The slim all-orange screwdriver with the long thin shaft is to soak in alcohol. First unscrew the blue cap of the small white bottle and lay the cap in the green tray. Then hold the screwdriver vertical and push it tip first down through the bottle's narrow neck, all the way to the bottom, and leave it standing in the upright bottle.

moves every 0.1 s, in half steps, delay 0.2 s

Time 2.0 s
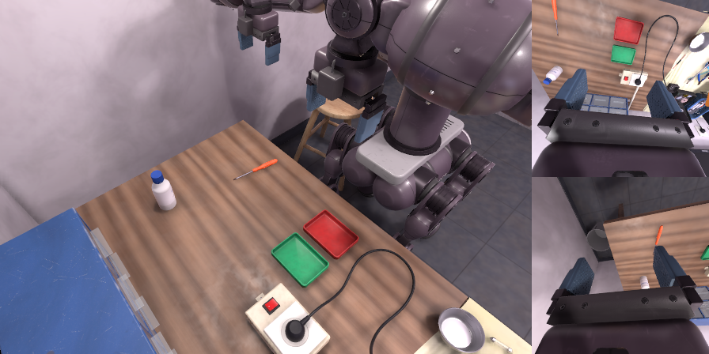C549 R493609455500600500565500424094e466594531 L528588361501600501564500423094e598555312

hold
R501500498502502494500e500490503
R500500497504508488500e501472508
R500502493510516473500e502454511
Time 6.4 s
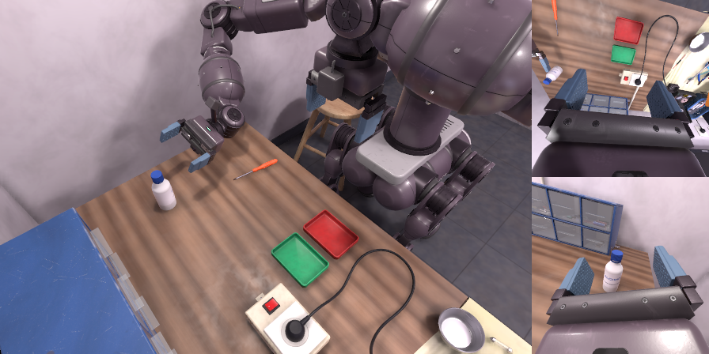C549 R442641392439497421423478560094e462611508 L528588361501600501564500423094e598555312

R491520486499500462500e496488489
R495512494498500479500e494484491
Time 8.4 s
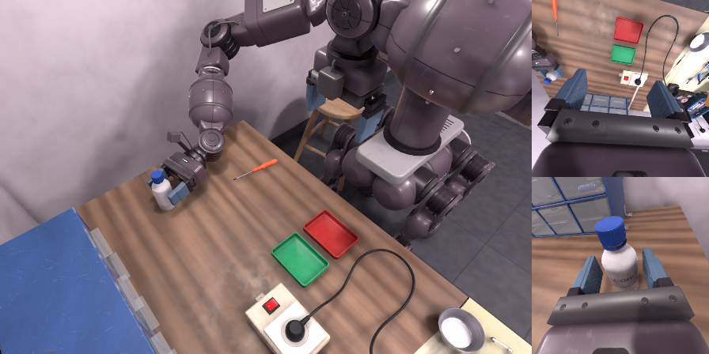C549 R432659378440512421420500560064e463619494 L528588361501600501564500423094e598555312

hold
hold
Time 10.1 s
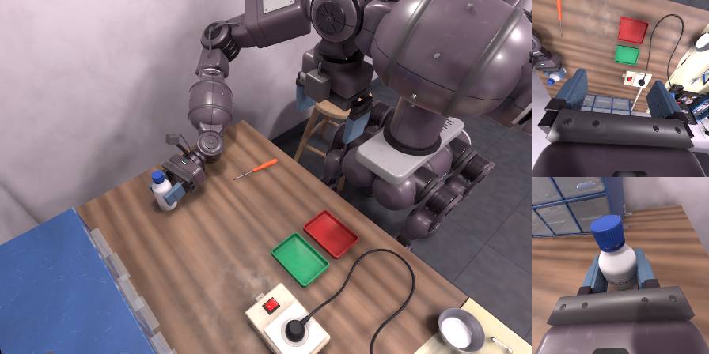C549 R432659378440512421420500560042e463619494 L519591363502600504562502422080e588558315

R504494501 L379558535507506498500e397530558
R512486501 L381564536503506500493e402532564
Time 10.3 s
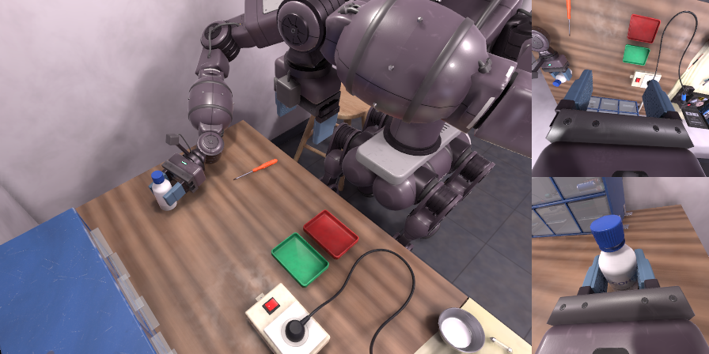C549 R432659378440512421420500560042e463619494 L508595366504600508561504421073e578562320

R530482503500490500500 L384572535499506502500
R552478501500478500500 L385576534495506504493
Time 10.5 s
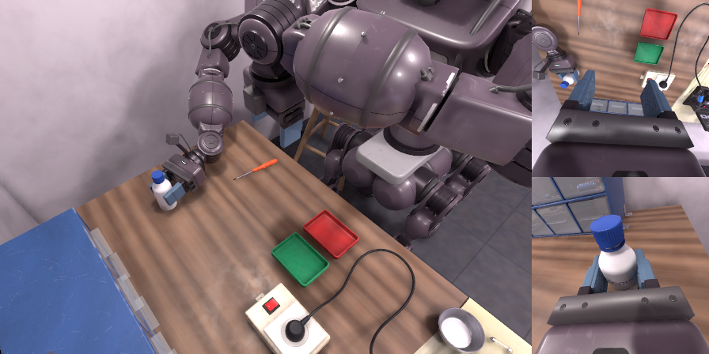C549 R432658378440512421420500560042e463619494 L496601370505599510559505420066e567565326

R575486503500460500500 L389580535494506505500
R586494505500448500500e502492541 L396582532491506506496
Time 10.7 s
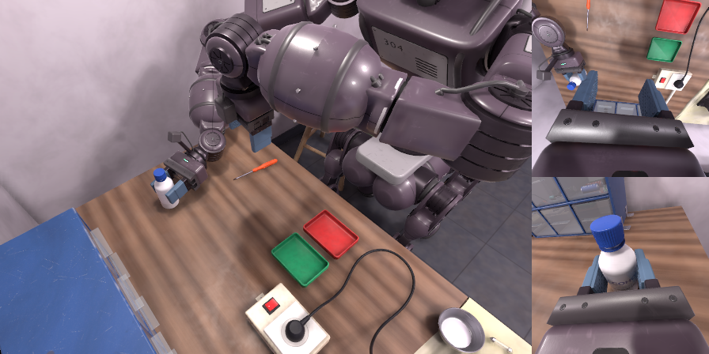C549 R438656378446512417416500555043e463617496 L481610374505600509557504418058e558569334

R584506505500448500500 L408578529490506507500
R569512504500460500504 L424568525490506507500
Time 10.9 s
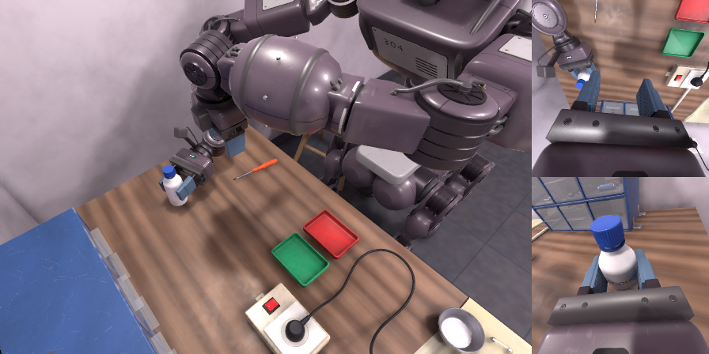C549 R444655378456512411410500544044e463616501 L473617377504600507556503417054e550573343

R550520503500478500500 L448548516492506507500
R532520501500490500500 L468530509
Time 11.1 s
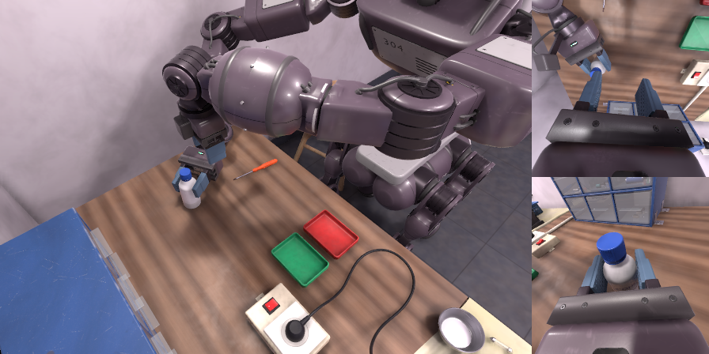C549 R452655379472512405404500528044e464618504 L464624380502600503554501416054e544577352

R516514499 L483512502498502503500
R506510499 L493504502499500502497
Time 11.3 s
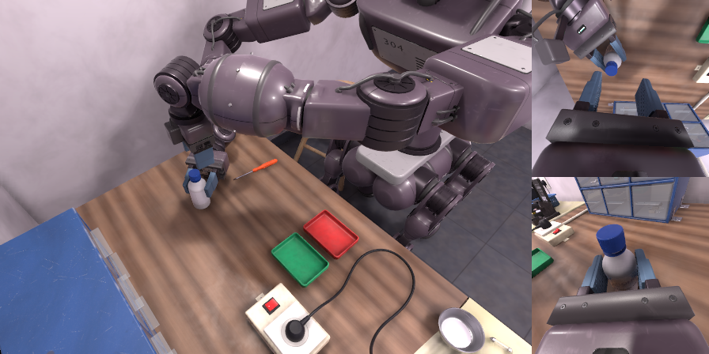C549 R457657379478512403402500522044e465620504 L459629382501600501552500415054e542579356

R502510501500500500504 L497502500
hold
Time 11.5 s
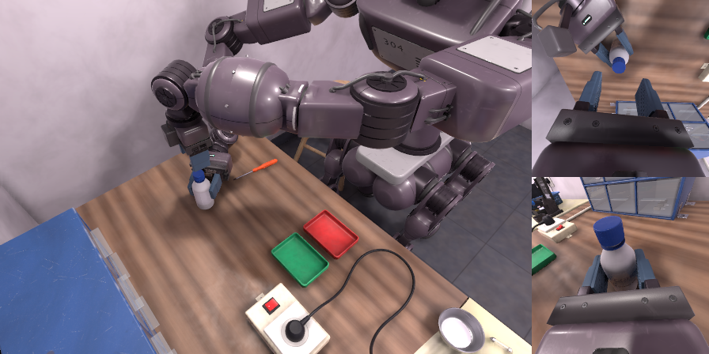C549 R458658379479512403402499521042e465621504 L458630382500600500552500415054e541579357

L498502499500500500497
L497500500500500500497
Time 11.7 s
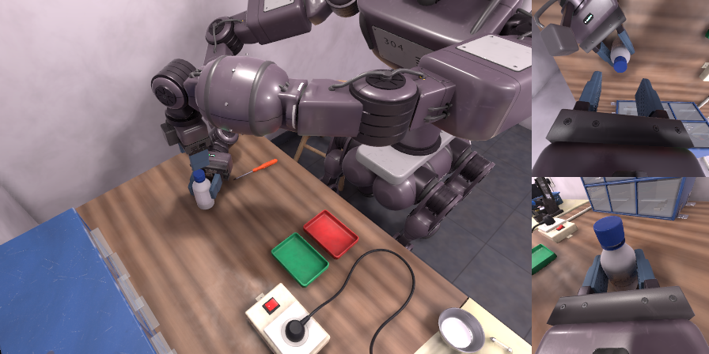C549 R458658379479512403402499521042e466621504 L458630382500600500552500415054e541579357

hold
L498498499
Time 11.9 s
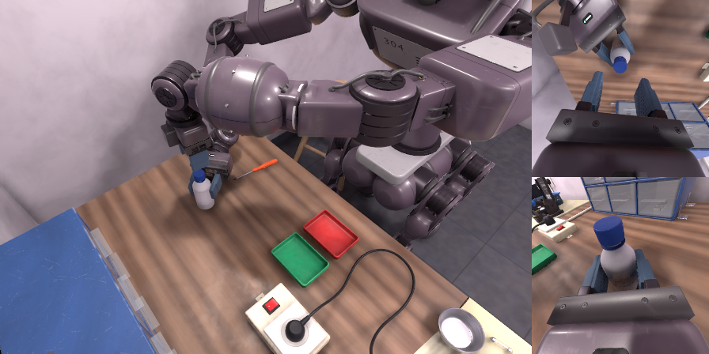C549 R458658379479512403402499521042e466621504 L458630382500600500552500415051e541579357

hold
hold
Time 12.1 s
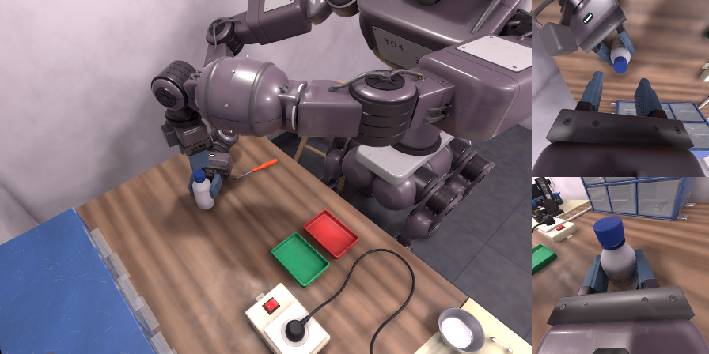C549 R458658379479512403402499521042e466621504 L458630382500600500552500415051e541579357

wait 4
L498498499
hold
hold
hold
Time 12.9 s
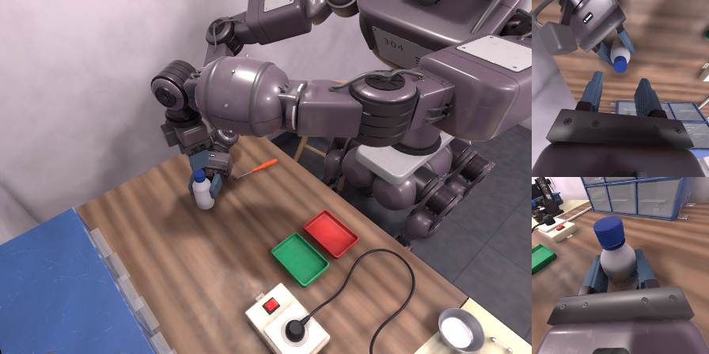C549 R458658379479512403402499521042e465621504 L458630382500600500552500415051e541579357

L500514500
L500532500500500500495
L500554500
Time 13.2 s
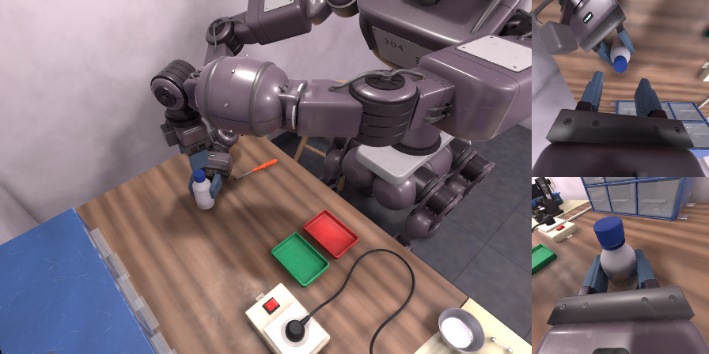C549 R458658379479512403402499521042e466621504 L458630382500600500552500415051e541579357

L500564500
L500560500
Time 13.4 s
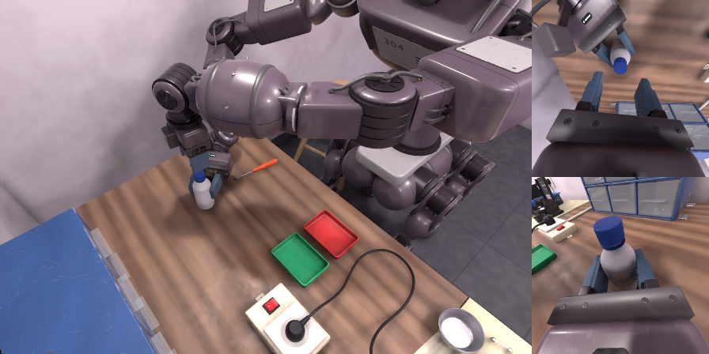C549 R458658379479512403402499521042e465621504 L458634382500600500552500415051e541582357

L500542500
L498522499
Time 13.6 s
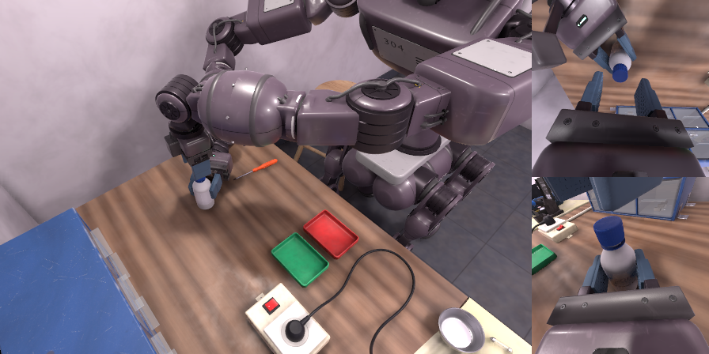C549 R458658379479512403402499521042e465621504 L458641382500600500552500415047e541586358

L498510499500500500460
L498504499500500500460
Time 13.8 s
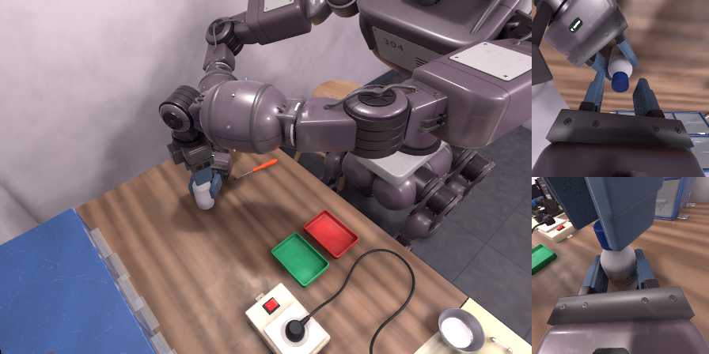C549 R458658379479512403402499521042e465621504 L458644382500600500552500415046e541587358

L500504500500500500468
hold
